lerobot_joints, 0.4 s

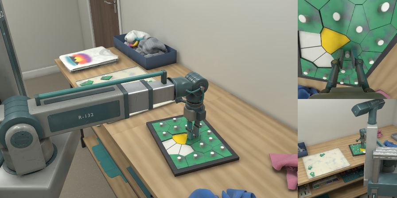R joints -25 89 68 68 0 -89 -104, 589 253 35, 0 0 -100, 78 63 0, 20. Torso joints 588. Base. Camera 452 -683 743, -3 87 -50, 100 2 -3
{"j1.pos": -25.1, "j2.pos": 88.5, "j3.pos": 67.7, "j4.pos": 67.7, "j5.pos": 0.0, "j6.pos": -88.5, "j7.pos": -104.0, "grip.pos": 21, "t1.pos": 588.4, "forward.pos": 0.0, "left.pos": 0.0, "turn_left.pos": 0.0}

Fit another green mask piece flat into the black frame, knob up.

{"j1.pos": -25.1, "j2.pos": 89.1, "j3.pos": 67.6, "j4.pos": 67.6, "j5.pos": 0.0, "j6.pos": -89.1, "j7.pos": -103.9, "grip.pos": 22, "t1.pos": 588.5, "forward.pos": 0.0, "left.pos": 0.0, "turn_left.pos": 0.0}
